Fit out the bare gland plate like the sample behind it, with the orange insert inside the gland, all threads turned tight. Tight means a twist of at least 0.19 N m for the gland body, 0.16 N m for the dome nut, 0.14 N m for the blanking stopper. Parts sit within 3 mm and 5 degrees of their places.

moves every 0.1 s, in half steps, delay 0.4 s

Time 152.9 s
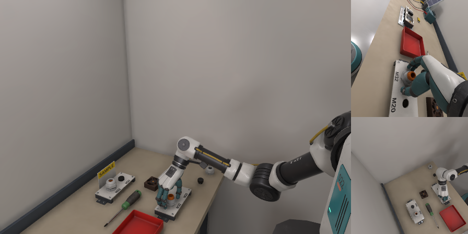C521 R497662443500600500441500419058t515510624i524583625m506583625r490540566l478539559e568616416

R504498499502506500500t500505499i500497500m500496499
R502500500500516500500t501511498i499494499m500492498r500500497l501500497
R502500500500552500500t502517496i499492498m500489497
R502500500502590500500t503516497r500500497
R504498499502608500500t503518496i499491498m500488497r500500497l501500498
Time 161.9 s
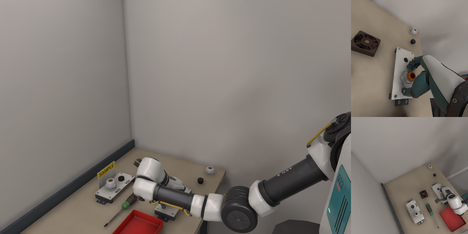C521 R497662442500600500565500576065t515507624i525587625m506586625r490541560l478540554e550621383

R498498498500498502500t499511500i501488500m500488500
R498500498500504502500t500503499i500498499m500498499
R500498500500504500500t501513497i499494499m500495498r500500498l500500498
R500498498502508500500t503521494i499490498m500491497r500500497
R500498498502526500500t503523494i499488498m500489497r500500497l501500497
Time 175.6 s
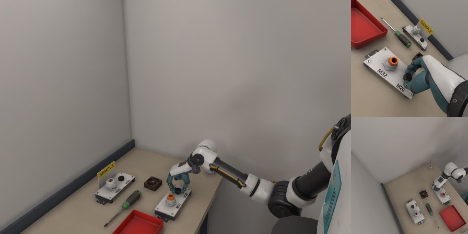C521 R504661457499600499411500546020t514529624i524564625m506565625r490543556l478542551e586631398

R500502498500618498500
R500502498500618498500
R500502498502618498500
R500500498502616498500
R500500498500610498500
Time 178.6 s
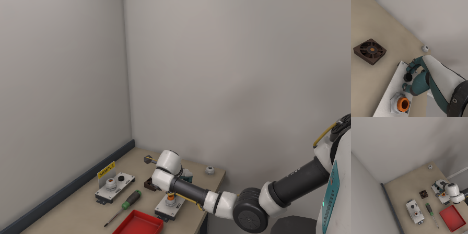C521 R504661458500600499526501596038t515520624i524573625m506573625r490540566l479539559e563627385

R500496498500388500500
R500496498500388500500
R500496498498388500500
R500496498498390500500
R502494498496388501500
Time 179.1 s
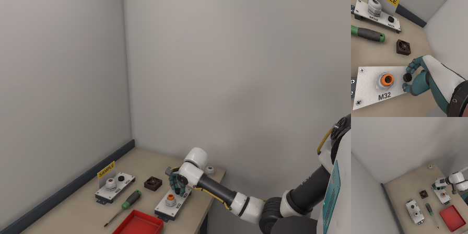C521 R504661458501600500434500576038t515520624i524573625m506573625r490540566l479539559e582632393

R502494498496388501500
R500494500498386500500
R500494498498392500500
R500492498498400500500
R499492496498414500500t500505500i500495500m500495500
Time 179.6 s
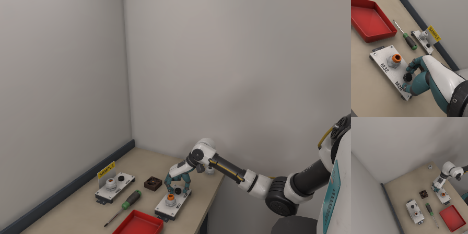C521 R504661458501600501401501488038t515520624i524573625m506573625r490540566l479539559e585623413

R501494496498446500500t500511500i500489500m500489500
R503494495500480500500i500489500m500489500
R503496495500500500500t500509500i500495500m500495500
R504496497500504500500t500500499i499500500m499500500
R502496498500506500500t501506498i499497499m500497498r500500499l500500499
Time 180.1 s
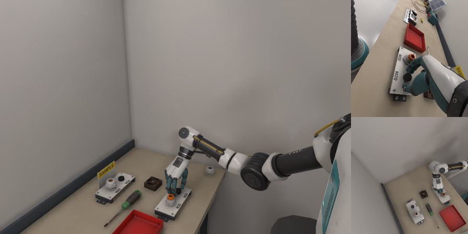C521 R504661458500600500443500418033t515523624i524571625m506571625r490540566l479539559e565608420

R501496496500512500500t502512496i499493498m500493497r500500497l500500497
R502496498502540500500t502516496i499491498m500491497l501500497
R502496498502572500500r500500497
R502496498500596500500t502516495r500500497l501501498
R502496498500606500500t502516496i498492497l500500498
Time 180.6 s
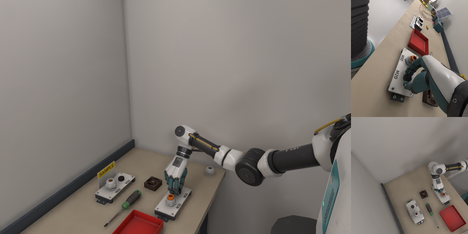C521 R504661458500600500444500417022t515528624i524564625m506565625r490540565l478539559e567609420

R502496498500612500500t503516496r500500497l500500498
R499496496502612502500m499491496l500500498
R499496496502612502500i499491497r500501497l500501498
R500496498502610500500
R500496498500610500500
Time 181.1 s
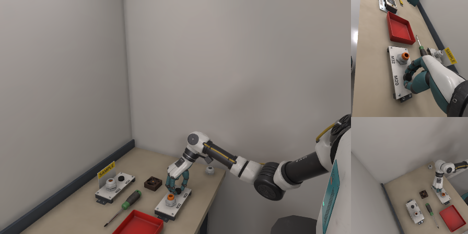C521 R504661458501600500403501474020t514529624i524564625m506564625r490540561l479540555e586623412

R500496498502612500500m500492497r499501499l500501498
R500496498502614498500
R500496498502612498500
R500496498502612498500r500501499
R502496498502612498500
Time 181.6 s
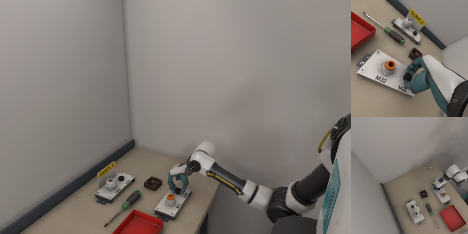C521 R504661458499600499424500565020t514529624i524564625m506564625r490541557l478541552e582632393

R500496498502612498500
R500496498502610498500
R502496498500610500500
R502496498500612500500
R502496498500598500500
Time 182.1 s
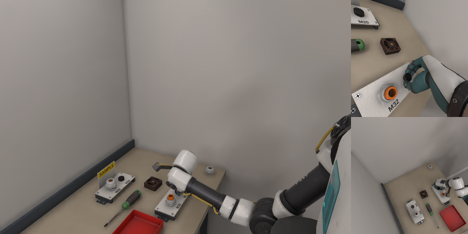C521 R504661458500600499511501599020t515529624i524564625m506564625r490542556l478542551e562626385

R502496498500582498500
R502496498500570500500
R502496498500556500500t502509498i499495499m500496499
Rt500501500i500499500m500499500
Rt500498500i500502500m500502500
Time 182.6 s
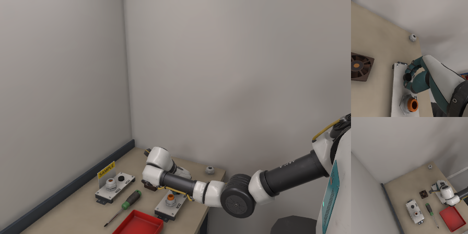C521 R504661458500600500586500552020t514529624i524563625m506564625r490542556l478542551e544608395

Rt500496500i500504500m500504500
Rt501492500i500509500m500509500r500499502l500499501
R501496496r500499504l500499504
Rt501496500l500499503
Ri499502500r500499506l501499505
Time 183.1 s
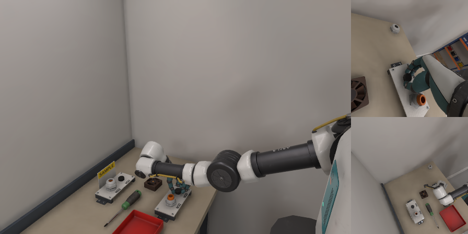C521 R504661458500600500597500523024t513527624i524565625m506565625r490542556l478542551e539598400

R502496498500496500500l500500503
R502496498500476500500r500500504l500500503
R501496496502450500500r500500502l500500502
R503496495502434500500r500500502
R501496496500420500500
